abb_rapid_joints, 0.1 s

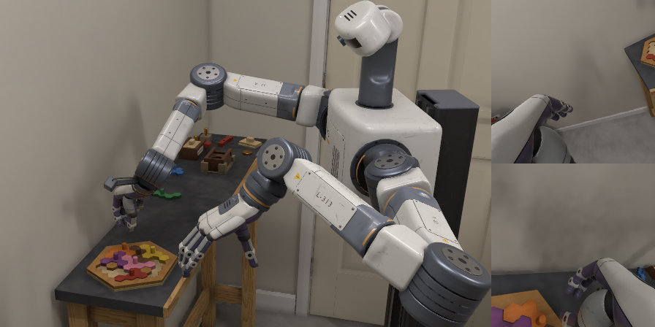R joints 98 24 -115 94 63 -92 132, 603 -174 927, 7 -3 -100, 51 -86 6, 23, tips 15 28 124, 24 65 126, 6 66 125, -10 41 65, -22 40 58. L joints 73 86 -50 141 77 -84 55, 401 300 1090, 0 0 -100, -100 0 0, 96, tips 15 12 123, 21 -106 124, 4 -106 125, -13 -107 122, -28 -104 102. Torso joints 696. Base. Camera 472 1265 1672, -11 -92 -38, -99 11 2
T_ROB_R: MoveAbsJ [98.3,24.5,-115.4,93.6,63.3,-92.2,132.3], vmax, fine, tool0;
T_ROB_R: g_MoveTo 22.8;
T_ROB_R: Set_thumb [14.8,27.8,124.4];
T_ROB_R: Set_index [23.9,65.5,125.6];
T_ROB_R: Set_middle [6.2,65.7,124.9];
T_ROB_R: Set_ring [-9.6,41.3,64.8];
T_ROB_R: Set_little [-21.7,39.9,58.5];
T_ROB_L: MoveAbsJ [72.7,85.5,-50.1,140.9,76.6,-83.9,54.8], vmax, fine, tool0;
T_ROB_L: g_MoveTo 96.0;
T_ROB_L: Set_thumb [15.1,12.0,123.1];
T_ROB_L: Set_index [21.1,-105.7,124.2];
T_ROB_L: Set_middle [4.0,-106.2,125.3];
T_ROB_L: Set_ring [-12.5,-106.9,121.5];
T_ROB_L: Set_little [-28.1,-104.4,102.2];
Set_torso [695.7];
Set_base [0.0,0.0,0.0];

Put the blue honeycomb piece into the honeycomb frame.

T_ROB_R: MoveAbsJ [99.8,33.0,-117.8,100.2,60.4,-91.9,134.4], vmax, fine, tool0;
T_ROB_R: g_MoveTo 23.0;
T_ROB_R: Set_thumb [14.5,27.9,124.4];
T_ROB_R: Set_index [23.6,65.0,124.9];
T_ROB_R: Set_middle [6.1,66.4,124.9];
T_ROB_R: Set_ring [-9.6,40.3,65.4];
T_ROB_R: Set_little [-21.7,39.0,59.4];
T_ROB_L: MoveAbsJ [72.6,85.6,-50.2,140.9,76.4,-83.8,54.8], vmax, fine, tool0;
Set_torso [696.5];
Set_base [-0.2,0.1,0.0];
